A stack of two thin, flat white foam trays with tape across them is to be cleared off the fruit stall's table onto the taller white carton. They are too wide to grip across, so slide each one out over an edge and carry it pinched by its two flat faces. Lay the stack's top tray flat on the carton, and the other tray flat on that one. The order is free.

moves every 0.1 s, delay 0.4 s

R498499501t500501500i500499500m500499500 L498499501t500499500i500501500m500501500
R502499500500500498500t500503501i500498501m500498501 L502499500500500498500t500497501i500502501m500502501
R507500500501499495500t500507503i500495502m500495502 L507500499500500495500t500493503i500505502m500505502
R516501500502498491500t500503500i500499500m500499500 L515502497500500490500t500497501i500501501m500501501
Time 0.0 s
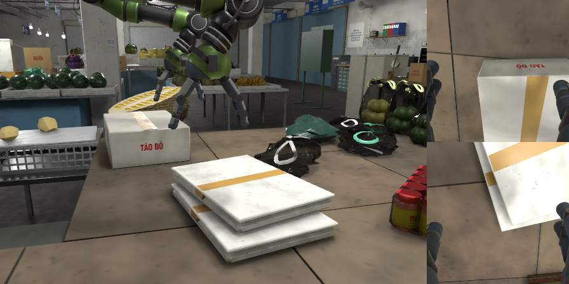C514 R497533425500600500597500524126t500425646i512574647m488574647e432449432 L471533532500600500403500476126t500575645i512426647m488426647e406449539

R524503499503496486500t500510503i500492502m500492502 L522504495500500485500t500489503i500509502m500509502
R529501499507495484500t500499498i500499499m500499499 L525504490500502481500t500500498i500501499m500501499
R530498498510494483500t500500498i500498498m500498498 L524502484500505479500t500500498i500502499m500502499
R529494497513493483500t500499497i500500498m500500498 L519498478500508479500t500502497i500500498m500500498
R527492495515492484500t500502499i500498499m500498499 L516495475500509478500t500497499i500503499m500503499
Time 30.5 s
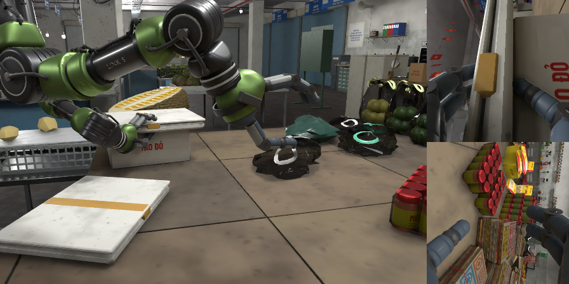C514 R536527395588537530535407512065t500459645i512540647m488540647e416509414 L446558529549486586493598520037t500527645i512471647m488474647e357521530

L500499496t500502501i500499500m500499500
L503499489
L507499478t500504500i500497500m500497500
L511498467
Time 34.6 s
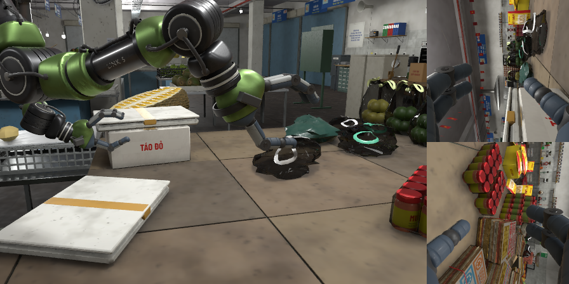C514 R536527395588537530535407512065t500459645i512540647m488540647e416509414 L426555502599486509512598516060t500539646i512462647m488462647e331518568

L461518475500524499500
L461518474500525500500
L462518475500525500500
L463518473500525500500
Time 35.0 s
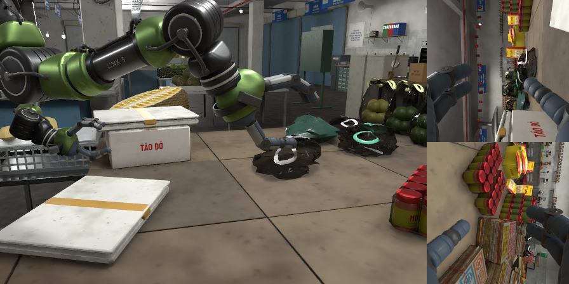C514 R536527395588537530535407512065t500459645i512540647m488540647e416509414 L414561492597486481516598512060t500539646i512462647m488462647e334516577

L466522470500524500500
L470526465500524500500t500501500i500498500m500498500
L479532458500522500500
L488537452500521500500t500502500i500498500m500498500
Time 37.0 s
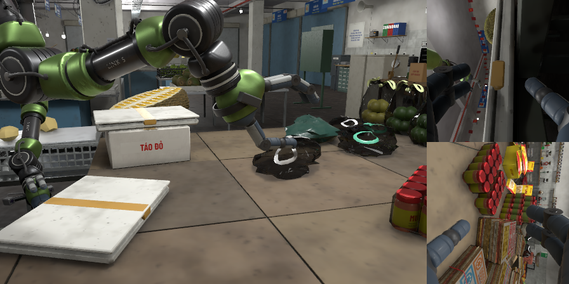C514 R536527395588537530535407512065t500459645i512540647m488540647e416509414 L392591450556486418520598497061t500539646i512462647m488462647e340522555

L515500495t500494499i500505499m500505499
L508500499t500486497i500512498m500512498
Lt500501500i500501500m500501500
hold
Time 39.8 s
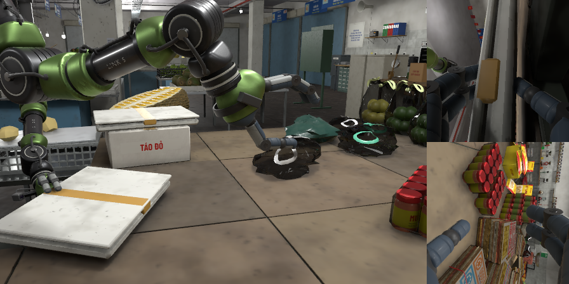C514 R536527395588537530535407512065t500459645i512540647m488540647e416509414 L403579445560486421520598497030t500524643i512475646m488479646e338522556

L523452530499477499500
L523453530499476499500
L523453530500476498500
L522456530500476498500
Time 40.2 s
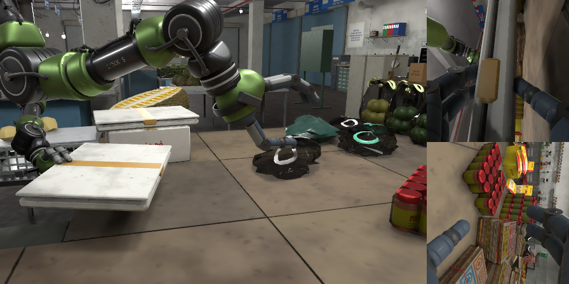C514 R536527395588537530535407512065t500459645i512540647m488540647e416509414 L410565453575487435519598502030t500524643i512475646m488479646e335520563

L521460531500476498500
L520466532500476498500
L518473532500476498500
L516481533500476498500
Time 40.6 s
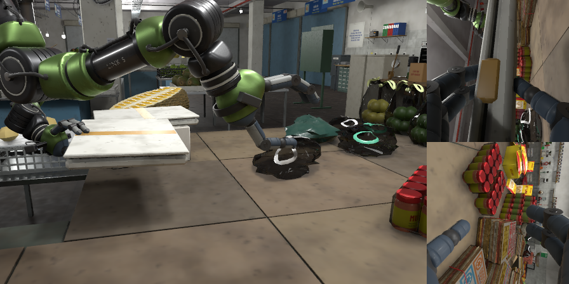C514 R536527395588537530535407512065t500459645i512540647m488540647e416509414 L419547465591487460518598508030t500524643i512475646m488479646e335520565

L514489534500476498500
L513494534500476498500
L512498534500476498500
L511499534500476499500
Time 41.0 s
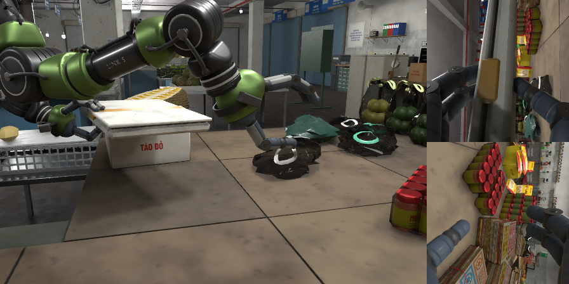C514 R536527395588537530535407512065t500459645i512540647m488540647e416509414 L425538475598487483515598512030t500524643i512475646m488479646e336521562

L511500535500476499500
L511500535501476499500
L512500535501477499500
L511500535501477499500
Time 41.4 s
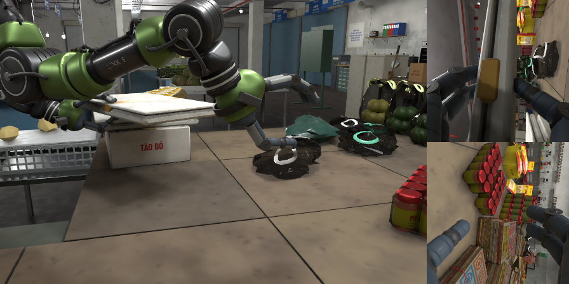C514 R536527395588537530535407512065t500459645i512540647m488540647e416509414 L431537489598486514512598516030t500524643i512475646m488479646e337522556

L511500535501477500500
L511500535500476500500
L512501535500476500500
L512500534501477500500t500479493m500521491
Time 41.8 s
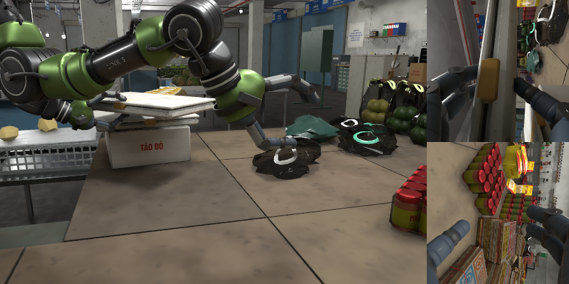C514 R536527395588537530535407512065t500459645i512540647m488540647e416509414 L435537502590486541507598519030t500524643i512475646m488479646e339523550

L512500535501477500500
L512500535501477500500
L512500535501477499500
L512500533501478500500
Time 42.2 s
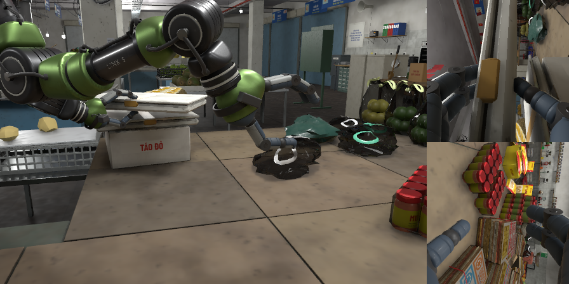C514 R536527395588537530535407512065t500459645i512540647m488540647e416509414 L438537513578486562502598520030t500524643i512475646m488479646e343523543

L511500531501480500500
L508500524500485500500
L505500517500489500500
L502499509
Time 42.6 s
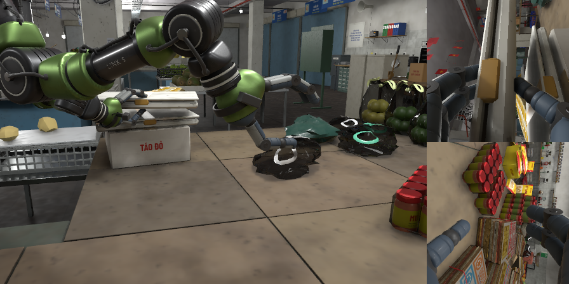C514 R536527395588537530535407512065t500459645i512540647m488540647e416509414 L443538527555486582496598520030t500524644i512476646m488479646e349523536

L500499505
hold
hold
L499499500502500500500
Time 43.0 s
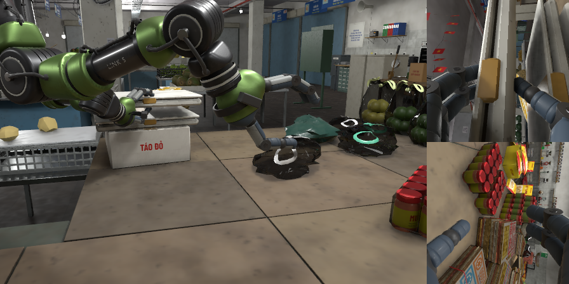C514 R536527395588537530535407512065t500459645i512540647m488540647e416509414 L445538533543486589493598519030t500524644i512476646m488479646e354522533

hold
hold
hold
L500507500
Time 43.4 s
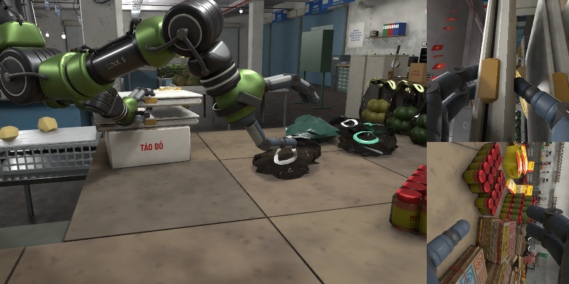C514 R536527395588537530535407512065t500459645i512540647m488540647e416509414 L445538534542486590493598519030t500524644i512476646m488479646e355522533

L501515500
L502523499
L502526498
L501523499
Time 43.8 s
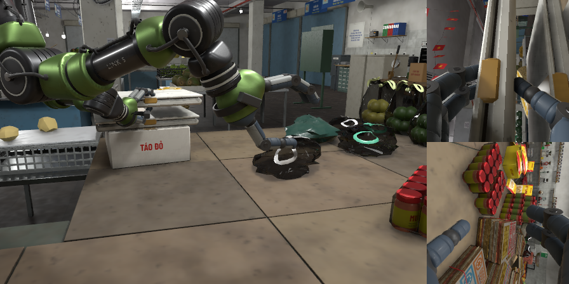C514 R536527395588537530535407512065t500459645i512540647m488540647e416509414 L445538534542485590493598520030t500524644i512476646m488479646e355522533

L501518499499500500500t500484495i500514496m500516494
L500510500t500495499i500505499m500506499
Lt500501500i500499500m500499500
Lt500502500i500498500m500498500
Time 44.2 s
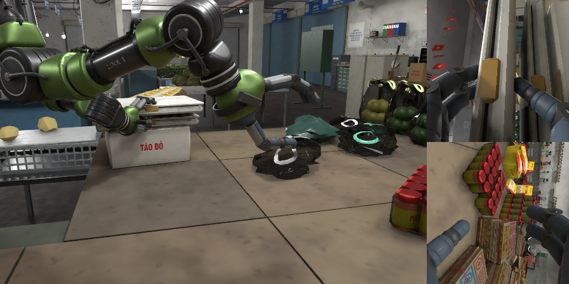C514 R536527395588537530535407512065t500459645i512540647m488540647e416509414 L446548533542485590493598520030t500524644i512476646m488479646e357522531

Lt500503500i500497500m500497500
Lt500504500i500496500m500497500
Lt500505501i500494500m500491500
Li500496500
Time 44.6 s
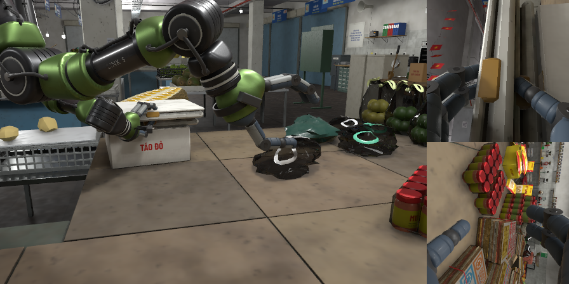C514 R536527395588537530535407512065t500459645i512540647m488540647e416509414 L446549533542486590493598519035t500527644i512473646m488477647e358521531

Lt500503501m500494500
hold
L499500499t500502501i500499501m500499500
L501499494t500502500i500499500m500499500
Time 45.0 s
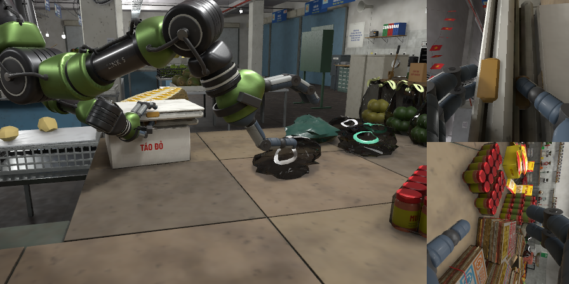C514 R536527395588537530535407512065t500459645i512540647m488540647e416509414 L446550533542486590493598519045t500531645i512469646m488470647e358521531

L504499487t500504500i500497500m500497500
L508499476
L511497469t500504500i500496500m500496500
L510487469500500500500
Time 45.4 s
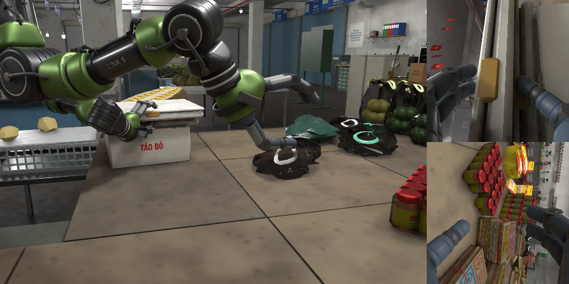C514 R536527395588537530535407512065t500459645i512540647m488540647e416509414 L447550532542486590493598519049t500533646i512467647m488468647e358521530

L507477476t500503500i500497500m500497500
L501471490
L496473504m500498500
L491481517
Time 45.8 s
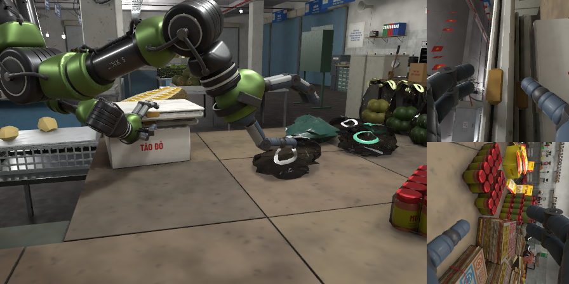C514 R536527395588537530535407512065t500459645i512540647m488540647e416509414 L450548523542485590493598519056t500537645i512464646m488464647e364519524

L489490526
L488496530
L488499531
L489500526
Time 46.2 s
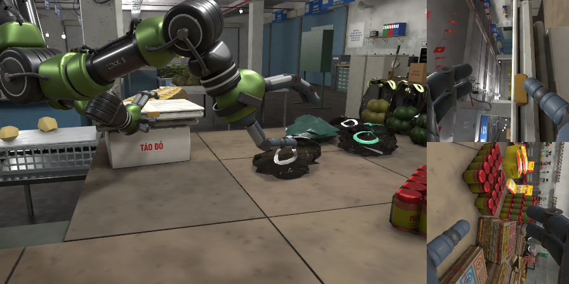C514 R536527395588537530535407512065t500459645i512540647m488540647e416509414 L450540522542486590493598519060t500539645i512463646m488462647e363519525

L491500520
L494499512
hold
hold
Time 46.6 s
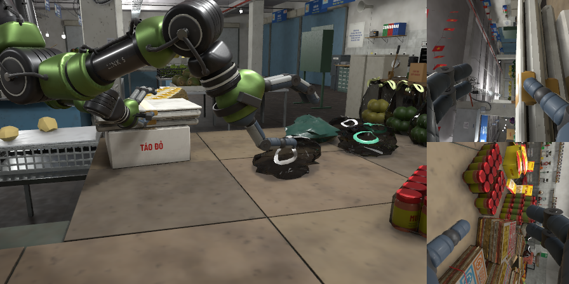C514 R536527395588537530535407512065t500459645i512540647m488540647e416509414 L446539532542486590493598519060t500539645i512463646m488462647e356522532

L499500501
hold
hold
hold
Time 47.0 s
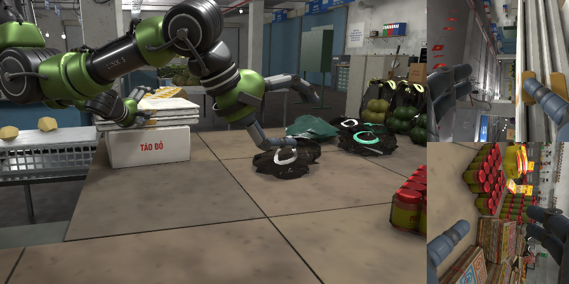C514 R536527395588537530535407512065t500459645i512540647m488540647e416509414 L445539534542485590493598519060t500539645i512463646m488462647e354522533

L501499495
L504499488i500499500
L508499477
L511500467t500504500i500495500m500496500
L515500458t500507500i500493500m500493500
L517500453t500504500i500496500m500496500
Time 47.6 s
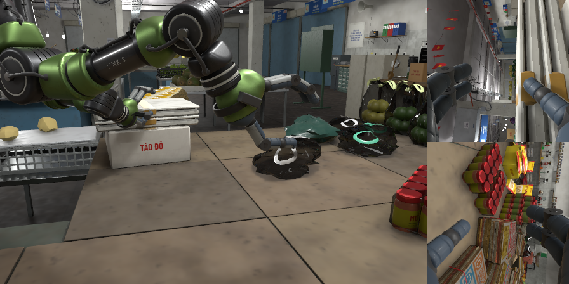C514 R536527395588537530535407512065t500459645i512540647m488540647e416509414 L445539534542485590493598519060t500539645i512463646m488462647e356522532

L516499454t500508500i500492500m500492500
L514498459t500504500i500496500m500496500
L510499470t500507500i500493500m500493500
L507499480t500504500
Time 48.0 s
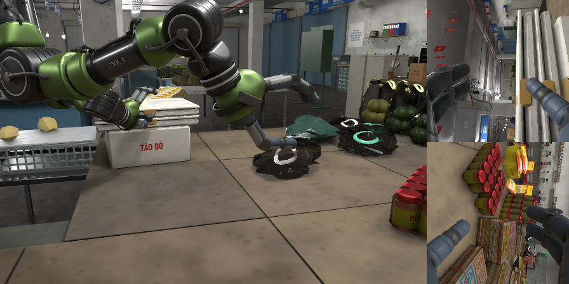C514 R536527395588537530535407512065t500459645i512540647m488540647e416509414 L451539520542485590493598519070t500544645i512457646m488457647e364519523

L503499490
hold
hold
hold
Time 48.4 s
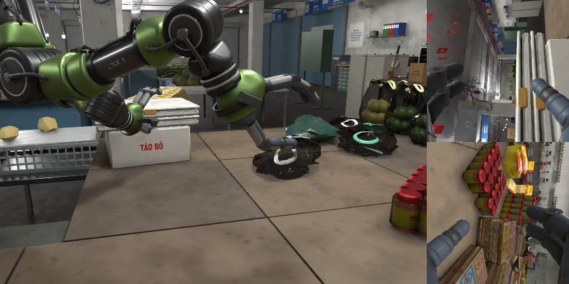C514 R536527395588537530535407512065t500459645i512540647m488540647e416509414 L455539508542485590493598519081t500550646i512452647m488452647e372514514

hold
hold
hold
hold
hold
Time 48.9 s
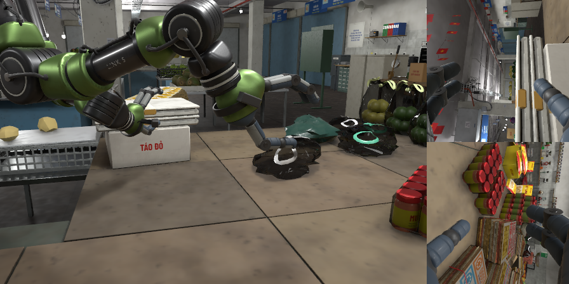C514 R536527395588537530535407512065t500459645i512540647m488540647e416509414 L456539507542485590493598519085t500551646i512450646m488450647e373514513

hold
hold
hold
hold
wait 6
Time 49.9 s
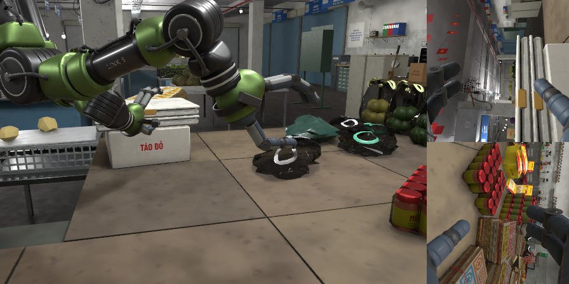C514 R536527395588537530535407512065t500459645i512540647m488540647e416509414 L456539507542485590493598519085t500551646i512450646m488450647e373514513

hold
hold
hold
hold
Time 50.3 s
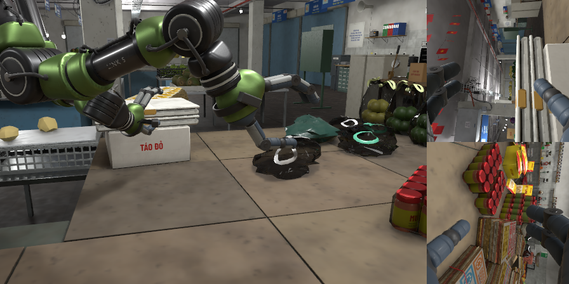C514 R536527395588537530535407512065t500459645i512540647m488540647e416509414 L456539507542485590493598519085t500551646i512450646m488450647e373514513

done
